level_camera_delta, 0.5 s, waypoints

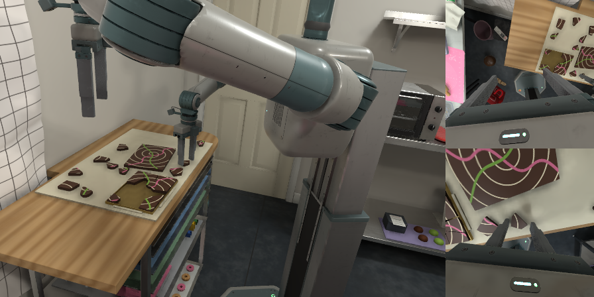R -96 604 1236, 0 100 0, 56 0 83, 59. L -265 222 708, 0 100 0, -14 0 99, 128. Base. Camera 634, 4 40 92, 100 -10 0

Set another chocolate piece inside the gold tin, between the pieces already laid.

R500502500500500500484 L500500500500500500500 B500500500
